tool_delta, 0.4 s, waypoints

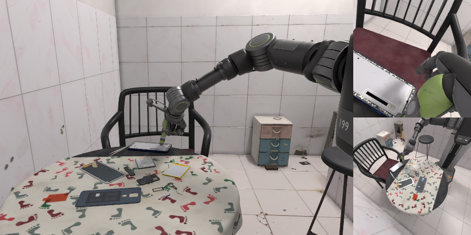R -45 330 933, -31 95 3, 22 4 97, 61, tips 16 -2 113, 17 100 109, 6 50 71, -12 46 64, -26 44 58. Camera 383, 0 26 97, 100 1 0

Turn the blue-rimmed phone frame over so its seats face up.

R487506541t500500500i501500500m500500500r500501501l500500500
